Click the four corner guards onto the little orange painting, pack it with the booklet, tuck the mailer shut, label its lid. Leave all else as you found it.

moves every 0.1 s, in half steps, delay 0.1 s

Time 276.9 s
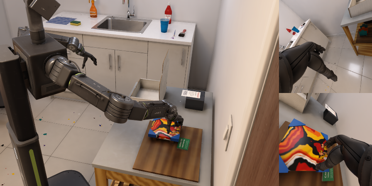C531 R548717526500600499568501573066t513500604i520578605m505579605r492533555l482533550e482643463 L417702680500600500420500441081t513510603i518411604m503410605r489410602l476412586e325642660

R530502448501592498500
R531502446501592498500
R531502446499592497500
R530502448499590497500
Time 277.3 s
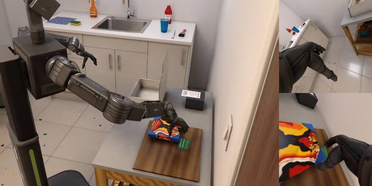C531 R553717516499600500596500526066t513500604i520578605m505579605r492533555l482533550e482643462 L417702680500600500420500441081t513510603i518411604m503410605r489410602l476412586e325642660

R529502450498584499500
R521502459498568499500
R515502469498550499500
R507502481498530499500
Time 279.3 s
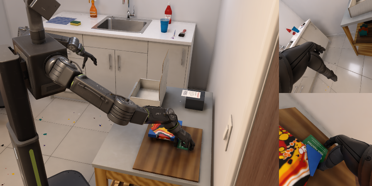C531 R559730507500600500597500475066t513500604i520578605m505579605r492533555l482533550e485651469 L417702680500600500420500441081t513510603i518411604m503410605r489410602l476412586e325642660

hold
R498504499t500504500i500498500m500497500
Rt500507500i500492500m500491500
Ri500490500m500489500
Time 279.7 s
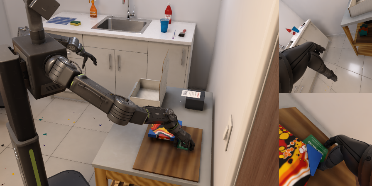C531 R559730507500600500597499475062t513503604i520576605m505578605r492533555l482533550e485651469 L417702680500600500420500441081t513510603i518411604m503410605r489410602l476412586e325642660

Rt500506501i500496500m500493501
Rt500506500i500495500m500495500
Rt500502500i500499500m500499500
Rt500505500i500498500m500497500r500501499l501500499
Rr500500498l501500498
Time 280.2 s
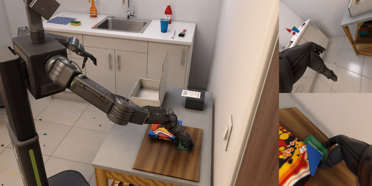C531 R559730507500600500597500475053t513506604i520572605m505571605r492534554l483533549e485651469 L417702680500600500420500441081t513510603i518411604m503410605r489410602l476412586e325642660

Ri500498500
Rt500505500r500500498l500500498
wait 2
R504502498r499501498l500501499
R509498496
R516482493
R519464493
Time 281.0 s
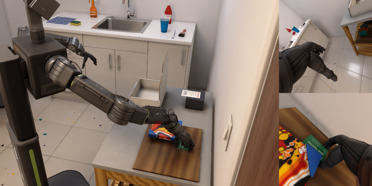C531 R560730507500600500597500476052t513506604i520571605m505571605r491535551l482534547e485651470 L417702680500600500420500441081t513510603i518411604m503410605r489410602l476412586e325642660

R516440493
R509426496
R501432498
R501448498t500505500i500498500m500497500
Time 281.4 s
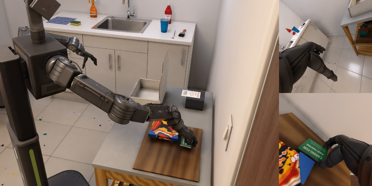C531 R563721506500600500597500475047t513510604i520570605m505570605r491535551l482534546e485647467 L418702680500600500420500441081t513510603i518411604m503410605r489410602l476412586e325642660

R498468499i500497500m500497500
R500482500t500501500i500499500m500499500r500499505l500499504
Rt500499500i500499500r500500502l500500501
Rt500498500r500500502l500500501
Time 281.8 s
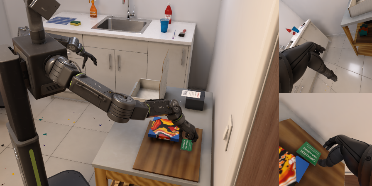C531 R563716506500600500597500475042t513513604i520568605m505567605r491534553l482533548e484646466 L418702680500600500420500441081t513510603i518411604m503410605r489410602l476412586e325642660

Rr500500502l500500501
Rt500496500i500503500m500503500r500500502
R501500503t500491500i500508500m500509500
R503504507t500490500i500509500m500510500
R508508514m500507500
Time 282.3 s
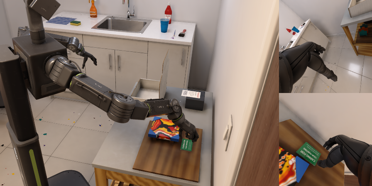C531 R563716506500600500597500475054t513506605i520573605m505573605r491534555l482533550e485646467 L418702680500600500420500441081t513510603i518411604m503410605r489410602l476412586e325642660

R512510519500502500500
R516514524
R516518524
R513524520
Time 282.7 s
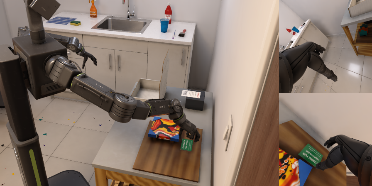C531 R565718509499600500597501475064t513501604i520577605m505577605r491534555l482533550e487648471 L418702680500600500420500441081t513510603i518411604m503410605r489410602l476412586e325642660

R509532515
R502540508
R497546505501500498500
R493544503
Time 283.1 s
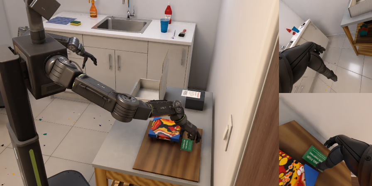C531 R567723512499600500597501475064t513501604i520577605m505577605r491534555l482533550e488652475 L418702680500600500420500441081t513510603i518411604m503410605r489410602l476412586e325642660

R493540500
R493530500
R493520500
R496510500
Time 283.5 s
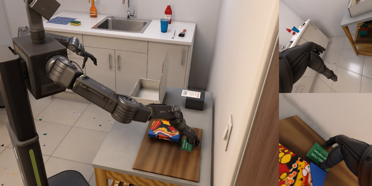C531 R566730512500600500597500475063t513501605i520577605m505577605r491534555l482533550e487654477 L418702680500600500420500441081t513510603i518411604m503410605r489410602l476412586e325642660

hold
hold
Rt500503500i500497500m500496501
Rt500505500i500495500m500495501
hold
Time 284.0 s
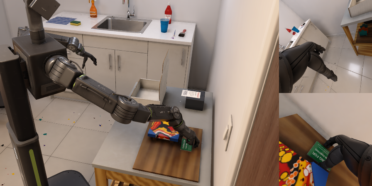C531 R566730512501600500597499475062t513502605i520576605m505578605r491534555l482533550e487654477 L417702680500600500420500441081t513510603i518411604m503410605r489410602l476412586e325642660

Rt500505500i500495500m500495500
Rt500505500i500495500
hold
Rt501500500i500501500m500495500
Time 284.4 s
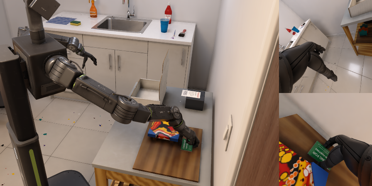C531 R566730512500600500597500475055t512505604i520571605m505575605r491534555l482533550e487654477 L417702680500600500420500441081t513510603i518411604m503410605r489410602l476412586e325642660

Rt500499500m500495500
hold
Rm500495500
Rt500503500i500499500m500499500
Rt500505500i500498500r500500498l501500499
Rl501500498
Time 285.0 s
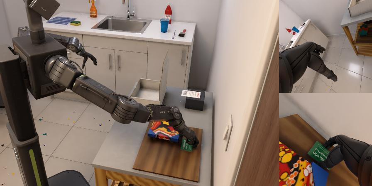C531 R566730512500600500597500475053t512506604i520572605m505572605r491534554l482533548e487654477 L417702680500600500420500441081t513510603i518411604m503410605r489410602l476412586e325642660

Ri500497500m500499500r500500498
Rm500498500r500500498
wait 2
R501498498
R501490498
R504470498
R504450498
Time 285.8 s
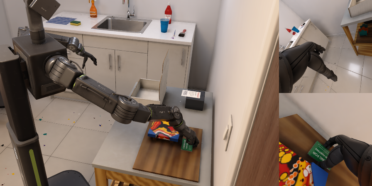C531 R566729512500600500597500475052t512506604i520571605m505571605r491534552l482533548e487654477 L418702680500600500420500441081t513510603i518411604m503410605r489410602l476412586e325642660

R495434504
R484430514500496500500
R465444530500490500500
R447464547500484500500
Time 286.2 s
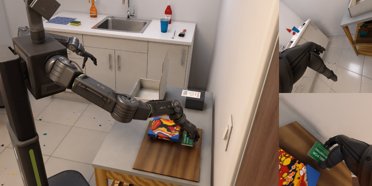C531 R565719514500600500597500476052t512506604i520571605m505571605r491534552l482533548e487650473 L417702680500600500420500441081t513510603i518411604m503410605r489410602l476412586e325642660

R432482559500482500500e494484482
R425492567500480500500
R422496569500478500500
R419500570501478503500
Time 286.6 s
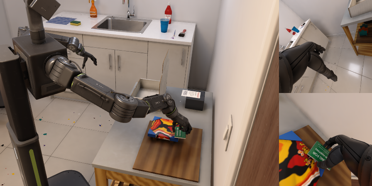C531 R554717524501600500599499487052t512506604i520571605m505571605r491534552l482533548e486648470 L418702680500600500420500441081t513510603i518411604m503410605r489410602l476412586e325642660

R423502567501478503500
R429506562501480503500
R444512548502484501500
R459518531
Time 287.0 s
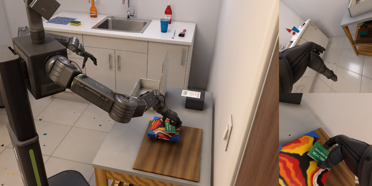C531 R543717534500600500600500498052t512506604i520571605m505571605r491534552l482533548e486649470 L417702680500600500420500441081t513510603i518411604m503410605r489410602l476412586e325642660

R476520516
R487518509
hold
hold
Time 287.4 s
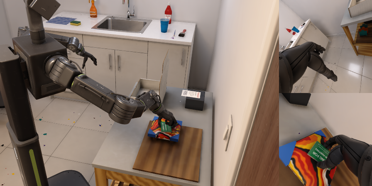C531 R540720537500600500600500500052t512506604i520571605m505571605r491534552l482533548e486651471 L418702680500600500420500441081t513510603i518411604m503410605r489410602l476412586e325642660

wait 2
Rt501502500i500499500m500499500
Rt500499500i500499500m500499500
Ri500501500m500501500
Rt500498500i500502500m500502500
Rt500498500i500503500m500503500
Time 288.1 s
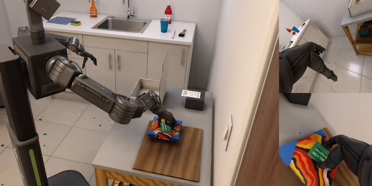C531 R540721537500600500600500500056t512504604i520573605m505572605r491534552l482533548e486651471 L417702680500600500420500441081t513510603i518411604m503410605r489410602l476412586e325642660

Rt500497500i500504500m500504500
Rt500497500i500505500m500506500r500500501l500500501
Rm500506500r500500502
Rm500505500
Rm500504501r500500502l500500502
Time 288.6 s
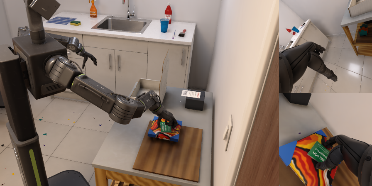C531 R540721537500600500600500500064t512501604i520577605m505578605r492534554l482533549e486651471 L417702680500600500420500441081t513510603i518411604m503410605r489410602l476412586e325642660

R499494497
R499484497m500501501
R498468499m500499500
R498450499m500497500
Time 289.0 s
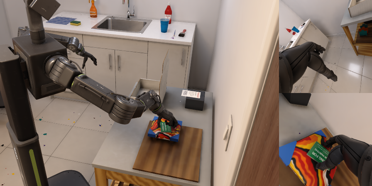C531 R540719537500600500600500500065t512501604i520577605m505580606r492534555l482533550e486650471 L418702680500600500420500441081t513510603i518411604m503410605r489410602l476412586e325642660

R498442499
R498446499
R498462499
hold
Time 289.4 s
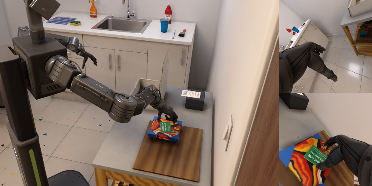C531 R540711537500600500600500500064t512501604i520577605m505578606r492534555l482533550e486647469 L417702680500600500420500441081t513510603i518411604m503410605r489410602l476412586e325642660

R499490497
hold
hold
hold
hold
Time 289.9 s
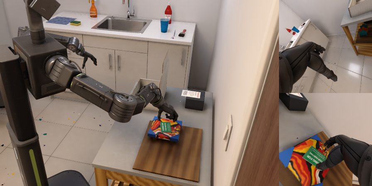C531 R540709536500600500600500500064t512501604i520577605m505578606r492534555l482533550e486647469 L417702680500600500420500441081t513510603i518411604m503410605r489410602l476412586e325642660

Rt500499500i499502500m500495499
Rt500495500i496506500m499480492
Rt500491499i494509499m499463475
Rt500490499i494509498m500465462
hold
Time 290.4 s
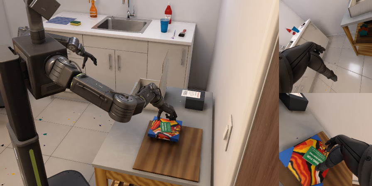C531 R540710536500600500600500500059t512493604i515586605m504543583r492534555l482533550e486647469 L417702680500600500420500441081t513510603i518411604m503410605r489410602l476412586e325642660

hold
Rm501498494
Rm500500496
hold
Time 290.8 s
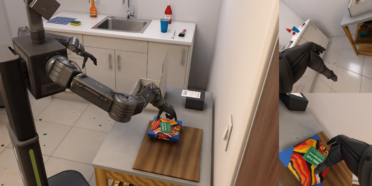C531 R540710536500600500600500500060t512490603i513589604m505536565r492534555l482533550e486647469 L417702680500600500420500441081t513510603i518411604m503410605r489410602l476412586e325642660

Rm500501498
hold
Lm500502500
Li498500500m500517498r500511501l500503502
Li496500500m500540486r500539494l501520506
Li496500500m501548466r501552474l505547495
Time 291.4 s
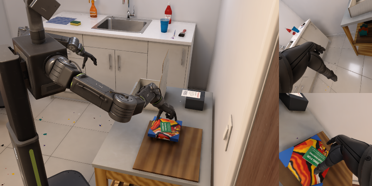C531 R540710536500600500600500500060t512490603i513589604m505537563r492534555l482533550e486647469 L417702680500600500420500441081t513510603i517411604m503421605r489416603l476414587e325642660

Li497500500m502535461r502542458l506552471
Lm502515471r502520460l504534461
Lm501503487r500504477
Lr501500492
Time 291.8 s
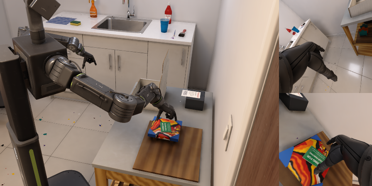C531 R540710536500600500600500500060t512490603i513589604m505537563r492534555l482533550e486647469 L417702680500600500420500441061t513511603i513411604m505463565r491466561l482469559e325642660

Lr500500498l501500497
Lr500500499l501500498 B500500499
Lr500500499 B502502492
B504505481
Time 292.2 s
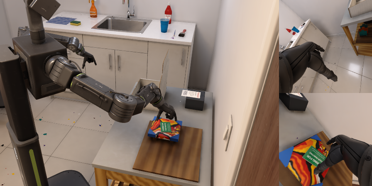C531 R540709535500600500600500499060t512490603i513589604m505537563r492534555l482533550e485647468 L419702680500600500419500441061t513511603i513411604m505463563r491466556l482468552e326642661

B507509469
Ll500499499 B510512458
B513514447
B515516438
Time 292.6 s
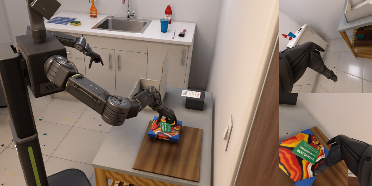C531 R539709522500600500599500487060t512490603i513589604m505537563r492534555l482533550e477647462 L435702680500600500413500451061t513511603i513411604m505463563r492466556l482467551e341642672

B517518431
B519520426
B519520422
B519521420
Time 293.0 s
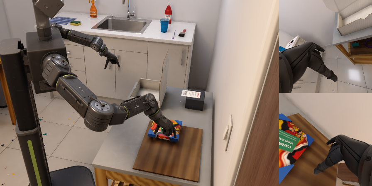C531 R533710499500600500594500466060t512490603i513589604m505537563r492534555l482533550e459647453 L466702675500600500404500471061t513511603i513411604m505463563r492466556l482467551e372642688

B519521421
B519520423
B518518428
B517517434
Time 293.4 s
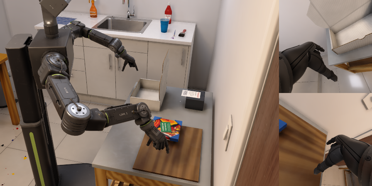C531 R522709476500600500584500446060t512490603i513589604m505537563r492534555l482533550e440647448 L496702663500600500400500493061t513511603i513411604m505463563r492466556l482467551e407642696

B514516442
B512513451
B509510462
B506507473
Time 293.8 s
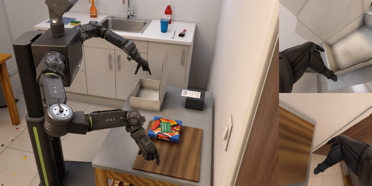C531 R512709463500600500575500434060t512490603i513589604m505537563r492534555l482533550e426647447 L514702651500600500400500508061t513511603i513411604m505463563r492466556l482467551e431642697

B503504485
hold
hold
hold
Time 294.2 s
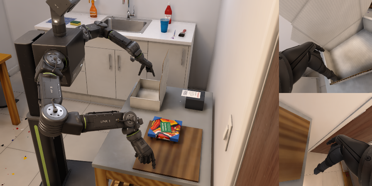C531 R510710460500600500573500432060t512490603i513589604m505537563r492534555l482533550e424647447 L517702649500600500401500511061t513511603i513411604m505463563r492466556l482467551e435642697

hold
hold
hold
hold
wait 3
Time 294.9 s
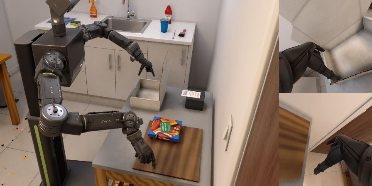C531 R510710460500600500573500432060t512490603i513589604m505537563r492534555l482533550e424647447 L516702649500600500401500511061t513511603i513411604m505463563r492466556l482467551e435642697

hold
R501500506500498498500t500501501i499495502 L495500483502500500500t500498500i500501500
R502500512500496498500t500507501i499486502 L493504461506502501500t500493501i500507501
R506502521499492496500t501511501i500483501 L487508421511502502500t500488501i500512501
R512502530499490494500t500512501i500488500 L485512389515504503500t500485501i500515501
R515504536499488492500i500491499 L483514363519504505500t500487500i500514500
